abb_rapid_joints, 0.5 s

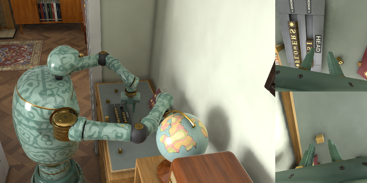R joints 95 24 -86 71 -131 110 96, 599 -152 914, 0 0 -100, -100 -9 0, 35. L joints 100 21 -94 97 123 -104 1, 482 55 918, -1 0 -100, 95 -31 -1, 35. Torso joints 270. Base. Camera 58 -1117 1941, 30 76 -58, 94 -33 5
T_ROB_R: MoveAbsJ [95.1,24.3,-85.8,71.3,-130.7,109.9,96.1], vmax, fine, tool0;
T_ROB_R: g_MoveTo 34.9;
T_ROB_L: MoveAbsJ [100.0,21.1,-93.6,97.0,122.7,-104.5,0.8], vmax, fine, tool0;
T_ROB_L: g_MoveTo 34.9;
Set_torso [270.2];
Set_base [0.0,0.0,0.0];

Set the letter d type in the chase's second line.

T_ROB_L: MoveAbsJ [95.0,6.1,-87.6,70.5,119.9,-109.3,-31.3], vmax, fine, tool0;
Set_base [0.0,-0.1,0.0];
